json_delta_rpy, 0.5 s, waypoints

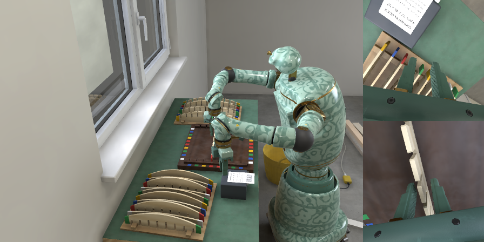R 534 -6 92, -1 0 -100, 98 -19 -1, 25. L 534 438 165, -1 1 -100, -20 98 1, 25. Base. Camera 654 1621 1001, 3 -89 -45, -100 0 -6

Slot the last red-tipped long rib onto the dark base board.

{"right": {"position": {"x": 0.1, "y": -4.8, "z": 46.1}}, "left": {"position": {"x": -0.1, "y": 0.0, "z": 0.1}}}
